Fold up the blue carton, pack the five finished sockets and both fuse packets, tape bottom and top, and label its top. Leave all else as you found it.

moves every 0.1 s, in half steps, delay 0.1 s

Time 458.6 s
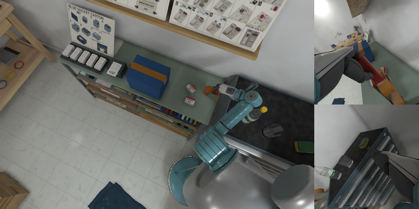C570 R664757225464522591589536527029t556604574i527643597m505653602e637706116 L597738359495592539592520466017t513472624i520440625m505440625e574726284

hold
L499504498503500501500
L500518500504500503500
L497536490502498504500
L491552475502496504500
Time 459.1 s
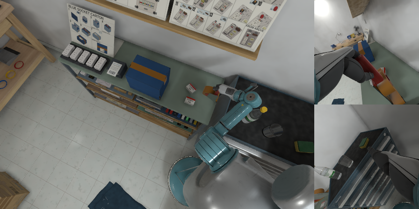C570 R664757225464522591589536527029t556604574i527643597m505653602e637706116 L597739359494592540592521466017t514472624i520440625m505440625e574727284

L480558454503492501500
L470556432501490497500e458520447
L463562418497490495500e442520447
L461564419497490495500e439516446
L462574421494490494500e445512443
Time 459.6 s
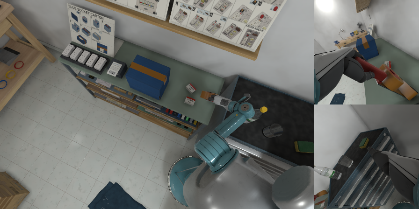C570 R664757225464522591589536527029t556604574i527643597m505653602e637705116 L591752346494591541594519473017t517471624i519440625m505440626e565731272

L465578426494492494500e448506449
L468582431494492492500e450502454
L471590438494492492500t498471488i501521492m500510495e453500464
L475592450495494491500e461498473
L479588461495496491500t497473489e473498478
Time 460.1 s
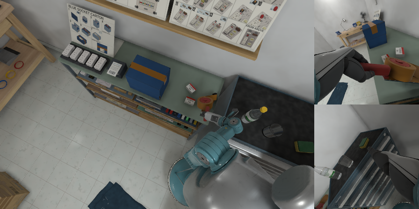C570 R664757225464522591589536527029t556604574i527643597m505653602e637706116 L583773327498593538597510479016t520469624i520437626m505438627e551733259

L484578470494498494500e486498482
L490566478494498494500e496498488
L492558484495498496500t497473489m500514493
L493552488497498495500
L495542491
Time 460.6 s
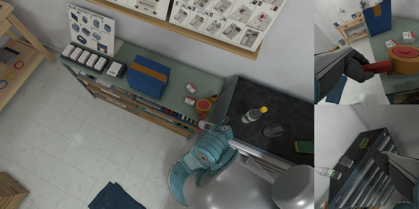C570 R664757225464522591589536527029t556604574i527643597m505653602e637705116 L579793320504593536598503482017t516469624i522438625m505436627e547732255

L496528493496500497500i498518493
L498516496
Lt503470488i499516493
hold
hold
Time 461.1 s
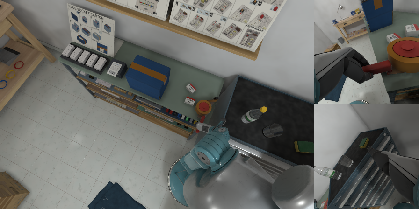C570 R664757225464522591589536527029t556604574i527643597m505653602e637705116 L578799318506594535598500482017t513471624i521441624m505437627e547732254

Lt502484495i499508497m499507497
Lt499500500i499500500m500501500
Lt500501500i499499500m500499500
Lt500501500i500498500m501498500
Lt500501499i500498500m500498499
Lt500502499i500498500m500497499
Lt501507500i500491501m500492499
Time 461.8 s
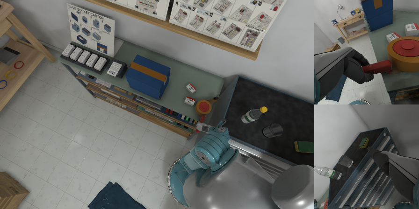C570 R664757225464522591589536527029t556604574i527643597m505653602e637706116 L578799318506594534598500482023t513474624i520438624m506434627e547732254

Lt502510501i500488501m499490500
Lt502507501i501490501m499493500
Lt501503500m499497499
Li501498500
hold
hold
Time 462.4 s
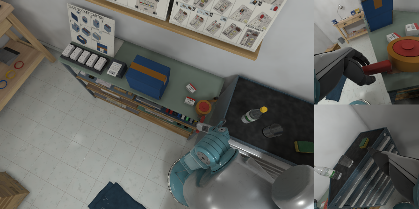C570 R664757225464522591589536527029t556604574i527643597m505653602e637705116 L578799318506594534598500482042t515482624i521425626m504425625e547732254

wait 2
L500498500
L500490500
L500476500
L500452500
L500424500499502498500e481498490
L504404498503508494500e467494488
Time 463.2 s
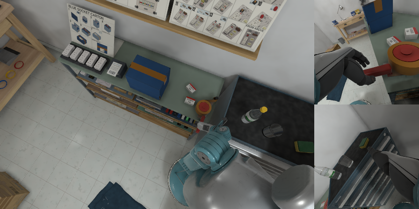C570 R664757225464522591589536527029t556604574i527643597m505653602e637705116 L578792318506594534598500482042t515482624i521425626m504425625e546732253

L505398497511518487500e450490483
L511400499518530479500e428484484
L520408499523544472500e403474497
L536418508528550467500e403470513
L557430522529552464500e422474528
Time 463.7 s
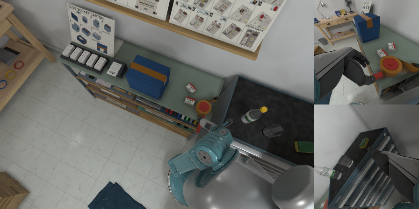C570 R664757225464522591589536527029t556604574i527643597m505653602e637706116 L583767318532585541589488457042t515482624i521425626m504425625e531728250

L568436538529552464500e437480547
L569440554529554464500e440476566
L545444555529554464500e423458568
L509448543529554462500e399430556
L482450509529554462500
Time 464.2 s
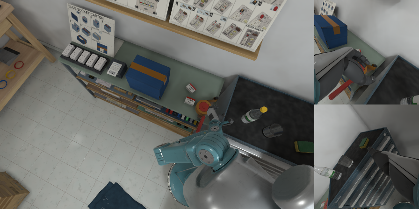C570 R664757225464522591589536527029t556604574i527643597m505653602e637705116 L599750329573559535554481418042t515482624i521425626m504425625e513721263

L471454468528554460500
L481460442529554462500
L496470437529552464500
L510476447528552467500e547524393
L518480470527554465500e559544450
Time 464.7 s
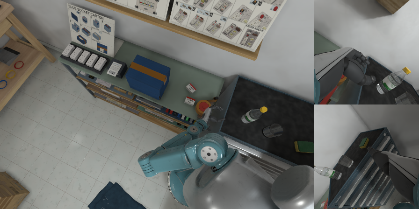C570 R664757225464522591589536527029t556604574i527643597m505653602e637706116 L596738318597525503505494400042t515482624i521425626m504425625e496706252

L524476494529554462500
L527482504529554462500
L528486506528554463500
L530492505527552465500
L527498504524546469500
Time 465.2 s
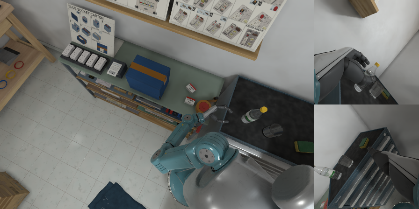C570 R664757225464522591589536527029t556604574i527643597m505653602e637705116 L603732315591498460461525411042t515482624i521425626m504425625e510719255

L519502501519534476500
L510502502511520487500
L504502500504510495500
hold
L500500500500500500500
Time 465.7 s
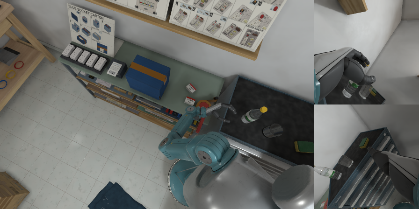C570 R664757225464522591589536527029t556604574i527643597m505653602e637705116 L606732315579491440448541425042t515482624i521425626m504425625e520725270

L500500500
hold
Lt509495501i500492500m500497501
Lt536478496i501473497m499480503
Lt551457482i503453488m499455498
Lt543440464i504448478m500438485
Lt509435455i504463479m501450480
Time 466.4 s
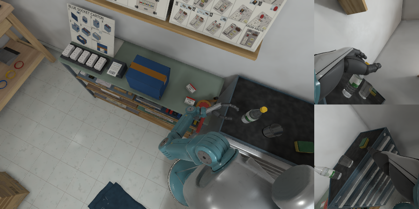C570 R664757225464522591589536527029t556604574i527643597m505653602e637705116 L606732315580491440449541425049t559454616i523388620m503392627e520725270

Lt488452464i503478483
Lt485476482i501490490m500489491
Lt492493495m500492491
Lt496498499
Li500501500m500496496 B500503501
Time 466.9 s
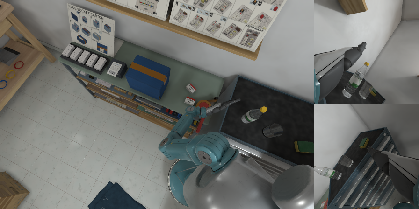C570 R664757225464522591589536527029t556604574i527643597m505653602e637705116 L606732315580491440449541425028t558397574i526359600m504349605e520725270

Lt498499500i500501500 B499508503
Li501497495 B498514505
Li501495494 B498521507
B497528509
B496534511
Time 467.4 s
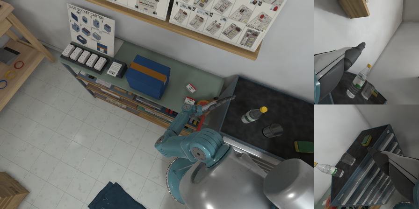C570 R659757231462522590589536528029t556604574i527643597m505653602e634705120 L599732319581491442450541424028t555396574i526360601m504346602e515725273

B495540513
Li500501500 B495545515
Li500497496 B495550516
B494554518
B493558519
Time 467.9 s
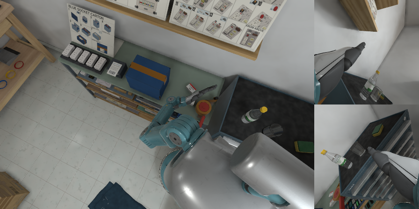C570 R639757251457522588587536533029t556604574i527643597m505653602e621705138 L575732336584491446454541421027t555396574i526361602m504346602e495725284

B492562521
B492565522
B492568522
Li500501500 B491570523
L500500500i500497496 B491571524
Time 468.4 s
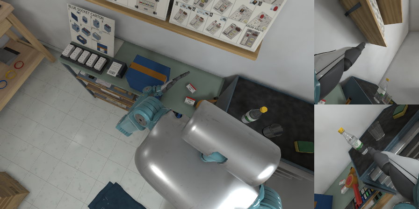C570 R609757278450522584584536540029t556604574i527643597m505653602e601705163 L538732357588491453461541418028t555396574i526359601m504346602e463725299

B491571524
B491571524
B491571524
Li501497496 B492571523
Li500501500 B492569522
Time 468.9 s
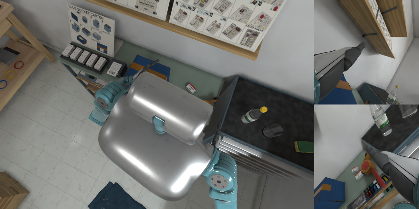C570 R573757305443522579580536548029t556604574i527643597m505653602e575705189 L494732377592491461468541415028t555396574i526359600m504346602e425725312

Li501497496 B492566522
B492563521
B493560520
B493557519
B494552518
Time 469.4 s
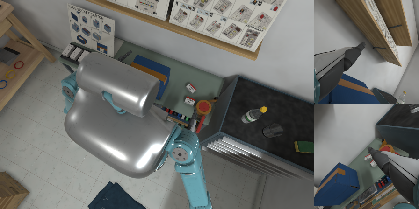C570 R538757326437522574576536554029t556604574i527643597m505653602e550705212 L454732392595491469475541412028t555396574i527359600m504346602e390725322

Li500501500 B494547516
Li500497496 B495542514
B496536512
B497530510
B497524508
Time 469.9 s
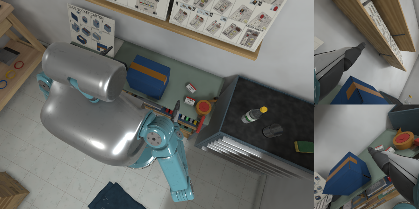C570 R514757338433522571573536558029t556604574i527643597m505653602e531705226 L427732400596491474480541411028t555396574i526359601m504346602e365725327

Li500501500 B498518506
Li500497496 B499511503
B500505501
hold
hold
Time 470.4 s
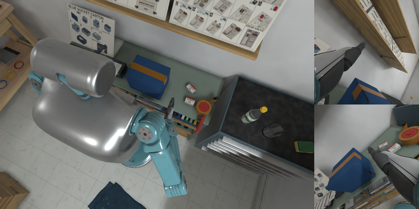C570 R507757342432522570572536559029t556604574i527643597m505653602e524705230 L419732402597491476482541411028t555396574i526359601m504346602e357725328

Li500501500
Li501497497
hold
hold
Li500500499
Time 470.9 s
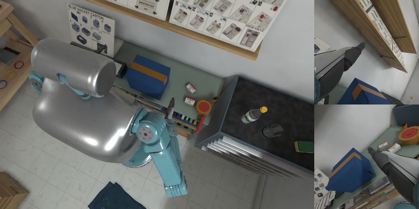C570 R508757342432522570572536559029t556604574i527643597m505653602e524705230 L419732402597491476481541411029t555396574i527358599m504346602e357725328

Li500500499
Li500500499
Li500497496
R500504500 L500504500e488498504
R500516500e495516498 L500516500e467498515
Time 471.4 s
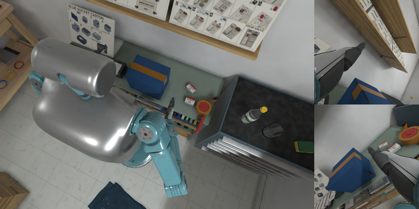C570 R507757342432522570572536559029t556604574i527643597m505653602e524705230 L419732402597491476482541411028t555396574i526360601m504346602e357725328

R500532500e488534499 L500532500e451504524
R500546500e478548498 L500548500e452512530
R500552500e470554498 L500554500e461518532
R500548500e472552499 L500548500e469522528
R500546500e470550498 L500544500e473522526
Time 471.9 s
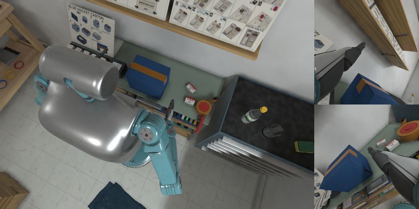C570 R508768342432522570572536559029t556604574i527643597m505653602e520715230 L419743402597491476482541411028t555396574i526360601m504346602e347727334

R500542500e467550497 L500542500e473520526
R499534498e478542496 L500532500e468516526
R500516500e486528494 L500514500e470502525
Re489512497 Le482494517
L500500500
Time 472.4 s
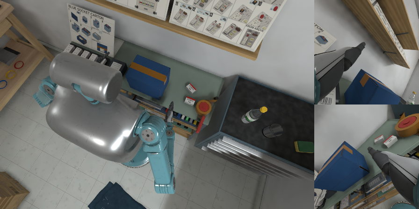C570 R508775342432522570572536559029t556604574i527643597m505653602e514726230 L419750402597491476481541411028t555396574i526360601m504346602e340731341

hold
hold
hold
R515506503498506496500 L510512497
R534512509497514490500e508504507 L522526495
R558518519497524481500 L540544490
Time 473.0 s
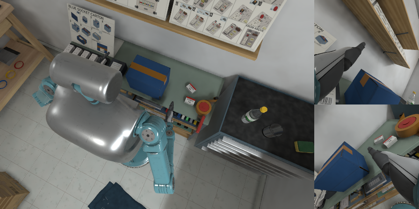C570 R509776342433523571573536558029t556604574i527643597m505653602e513726230 L420751402597491476481541411028t555396574i526360601m504346602e340731342

R579520528500532475500 L552560486
R588518533505536470500 L563576482500498500500
R589512539512536464500 L574588481
R576502548525528462500e564524543 L576586480
R553492553535518463500e608514549 L570580483
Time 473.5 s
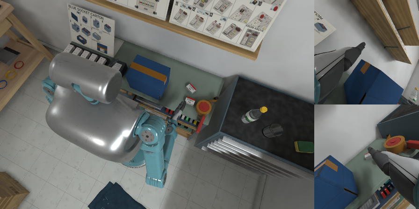C570 R529780350461532586592515536029t556604574i527643597m505653602e504734237 L434768398597490477483541411028t555396574i526360601m504346602e355741343

R521482552541502467500 L553562485
R492478552544488472500 L536540490
R464482547542472477500 L516522496
R446490538539462484500 L506508499
R434502529533456489500
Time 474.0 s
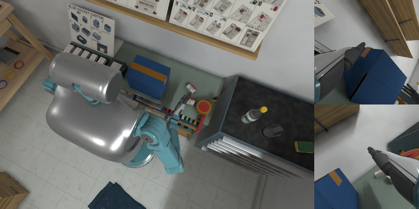C570 R532775364465509593590477536029t556604574i527643597m505653602e527738253 L446782395597490477483541411028t555396574i526360601m504346602e371747346

R424514520528450494500
R423526509520448496500
R427532503515448499500
R443530499509458500500
R461522498504470500500
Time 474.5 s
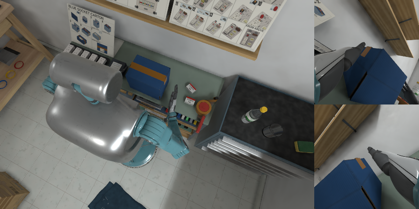C570 R512779367429492570567461563029t556604574i527643597m505653602e533742274 L446782395597491476482541411028t555396574i526360601m504346602e371747346

R479512500502484499500
hold
hold
R500500500
hold
R496500502 L504500498
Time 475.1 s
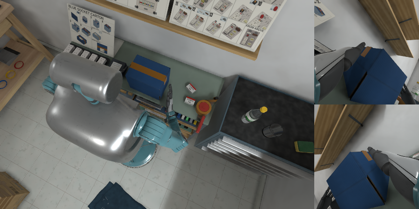C570 R507782366420491559557459571029t556604574i527643597m505653602e532743281 L446782395597491476482541411028t555396574i526360601m504346602e371747346

R486500508 L515500494
R474500511 L527500488
R467500515 L534500484
R467500515 L534500484
R469500514 L531502486
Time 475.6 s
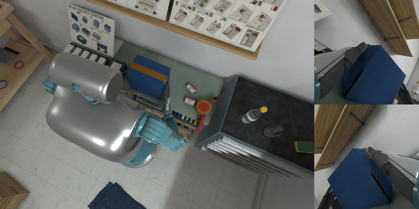C570 R501782369420491559557459571029t556604574i527643597m505653602e530744281 L452782392597490476482541411028t555396574i526360601m504346602e373748345

R476500510 L524502490
R481500508i500500499 L518500491m500501501
R483500507i500499500 L515500490i500499497m500502501
Ri500498503
Ri500497505 Li501500499m500503504
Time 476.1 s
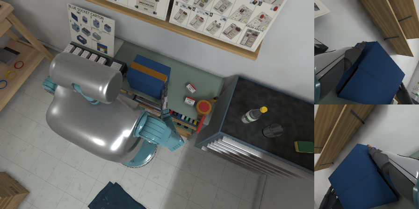C570 R497782371421490561559459570033t556604574i527646592m504658596e527745282 L456782390597490478484541410031t555396574i526356596m504344598e375749343

Ri500495506m500495506 L507500496501504502500i501500499m500504505
Ri501497504m500494507 Li501501499m500505506
Ri501497504m500494507 Li501503502
Ri501496504m500494507 Li501501499
R491492500 L506492494i501501498m500505506
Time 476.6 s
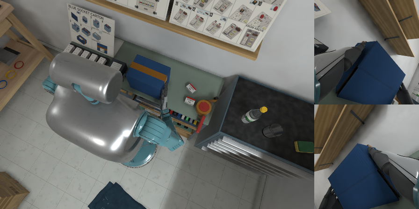C570 R497782371422490561559459569033t556604574i527647593m504657597e526746282 L456782391597490479485541410031t555396574i527356597m504344599e376749343

R491482500i500496505m500494508 L508482494i501500497m500505506
R491462500494494501500i500494506m500493508 L506462494494506506500
R491444500487494505500m500492510 L505444493487506509500i501501498m500507508
R491428496473494510500i500494506m499490511 L503428489475506513500i501501500
R489420492461494516500i500494506m499491510 L501418486464506517500m501510512
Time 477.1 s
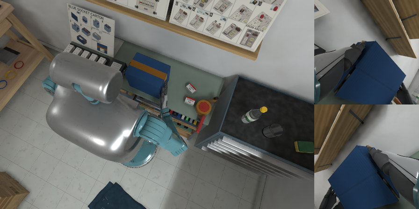C570 R497774371422491562561466572030t556604574i526643596m505655600e531743276 L456774390598492480484534407032t555396574i527355592m504342596e368747339

R489418492454494520500 L501418486455506522500i501501503m501511513
R487422493450494522500i501494506m500491509 L502422487450506522500i501502503m501512514
R487430498450494525500 L505428488449506523500i500502504m501511512
R487436500450492525500i501495505 L507436492449506523500m501512513
R486444503451492524500 L508444494450506520500i500502504m500512514
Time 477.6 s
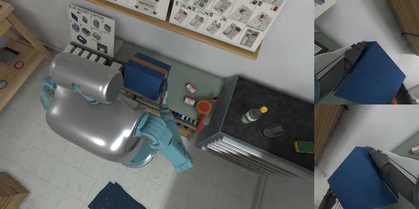C570 R497755370423502564563511576028t556604574i526641599m504653603e536735255 L455755389598503482482489402032t555396574i528355593m504343597e346736337

R488450504451492524500i501496504m500493508 L510452497450508520500
R491460509450492525500 L513460500450508520500m501514515e474448613
R497470515451492526500i501497504m500493508 L515470503447508519500i500503504m501513514
R499480519451492526500 L515480508447508519500i499503504m501513514
R497488520451492526500i501497504 L516488509447508519500i499503504m500514514
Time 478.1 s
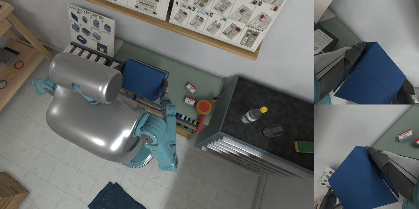C570 R498746371421514560556556561029t556604574i527643598m505654601e519742254 L456746391597514479490444418031t555396574i528356596m504344599e338725357

R497496524451492526500i500498503m499491509 L517496511447508519500i499503504m500515514
R498504526452492528500 L519504515446506518500i499503504m501515514
R500508530452494528500m499491509 L521506518446506518500m501515514
R501510531451494531500i500494506m500491509 L522506520446506518500
R502506533451494531500i500494506 L523504522445506516500i499501501m502515514
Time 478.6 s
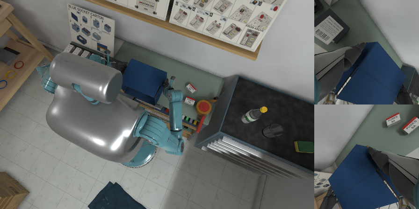C570 R500748376417523552541587528030t556604574i527644597m504655600e528745275 L458748396593523471506413451029t555396574i527358598m504347602e344718377

R503502535452494530500i500495505m500490510 L524502524445504516500
R504500537452496530500i500498502 L527500524447504515500i499500500
R503502539452496530500e522472592 L528498526447504515500
R504506541451496531500e532462585 L528502528444502514500
R506510540451498531500e535454579 L529510530444500514500
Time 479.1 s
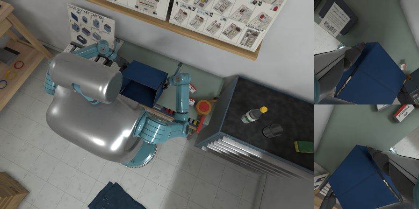C570 R504749384412525540521597485030t556604574i527644596m504655600e535740299 L461749404588526460526404494029t555396574i526357598m505347602e358718389

R506520540453500532500m500489511e527452572 L529520530446500513500i499500500
R505528538459502529500e512456569 L528528528450500513500i500500499
R501528531468502524500e499468557 L525526521459498508500
R499522523478502518500i500496504m499489512e493480542 L520520512472498503500i500499500
R494510514489502513500m499488512e494492523 L516510505483496498500i500499500m500515514
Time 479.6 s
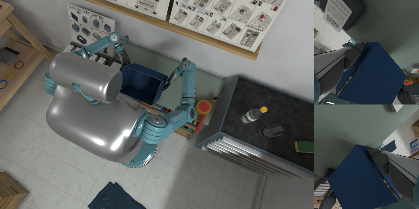C570 R507756392407523530504586449030t556604574i527644596m505655600e541728317 L464756411583523449542415531029t555396574i526357597m506347602e378718396

Rm499488512e497500506 Lm499515514
Rm499488512 L513498495496496493500
Ri499497503 Lm499515515
hold
L512496496m499515515
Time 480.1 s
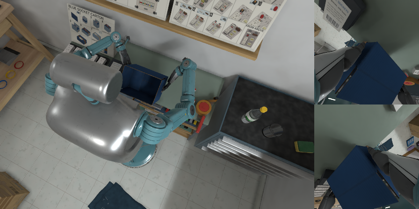C570 R508757392407523528504583445029t556604574i527643597m505654602e541726321 L465757412583522448544417534030t555396574i526356597m505346601e382718397

Ri500498503 Lm499514514
R488500507 L512498496m499515515
R490508510 L512508498m499516515
R493518513 L515518503i500502502
R497528520506504506500m499488512 L519528510498496492500i500501500m500517516
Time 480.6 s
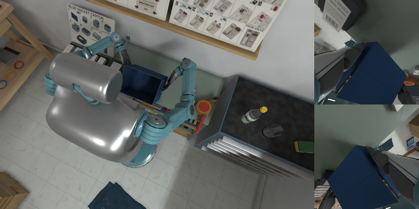C570 R508758393407523528504583445029t556604574i527643597m504654601e541726321 L465758412583522448544417534030t555396574i526356597m504346602e382718397

R499534528507506505500 L523532517502496490500i500499499m500516514
R502532538509506504500i500498502 L526530527503494489500i501499499
R504528541512504505500 L529528532505494488500
R503530544514504504500 L530530531507494487500m501514512
R501532540513506502500m501488512 L528530528508494489500
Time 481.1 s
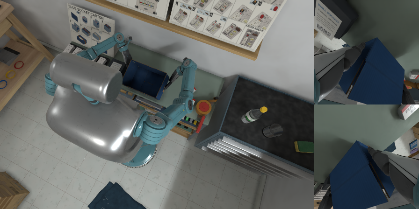C570 R511766400407523529505586449030t556604574i527643597m503654602e539723327 L468766419583522449542414530029t555396574i527356597m503348603e390718398

R499528532513506502500m502488512 L525526521506494490500m502513512
R496520522 L521520514503496489500m502514513
R492510515507504505500
Ri499498502m503488512
Ri500498502 Lm504514513
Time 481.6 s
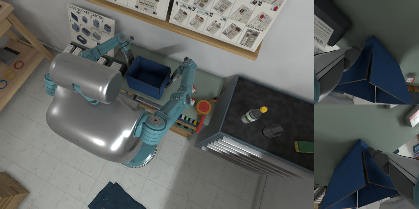C570 R513772404408524530507588453029t556604574i526643597m501653602e535719334 L470772424583523450540412526029t555396574i527356597m502347602e398717398

Rm505488511
Rm506488511
R492498506508504507500 L510500497500496491500m505514513
R499498503i501499501m507489511 L502498499502496490500
R511496494512504505500i501499501 L488496504502496487500m505514513
R523494483514504504500i501500500m505490509 L472492508505496488500m504512511
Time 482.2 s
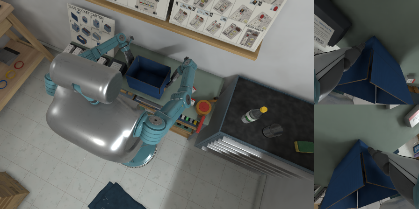C570 R514772404408524530507588453028t556604574i526642598m504651604e536720333 L469772424583524450540412525028t555396574i527356597m504349604e397718398

R531486472517504502500i500502499m503492507 L460482506511496487500m502510509
R531474465521502498500i500502498m501496503 L453466500516496487500m500505504
R523462458525500491500m497506494 L447448490522498486500m498494495e390496484
R510452451530500488500m496509492 L448430480530500484500m497490491
R505452436531494486500m496509492 L446422475534500482500m497490491
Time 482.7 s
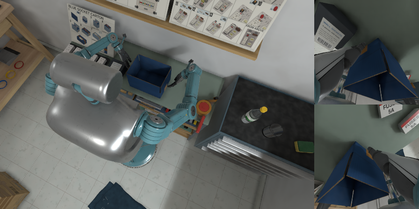C570 R520766397409522535510594467024t556604574i527643597m508644611e544726318 L460765425586522455531406514023t555396574i527356597m507360614e377719396

R506460418529486482500m498506495 L443422474534500482500m498492492
R512472399525476480500 L438430477532500483500
R516486381523468479500 L435438480533502485500m500497497
R521494373523460474500m500501498 L444450485527502488500
R524496371522452470500m500502498 L460464489519502490500
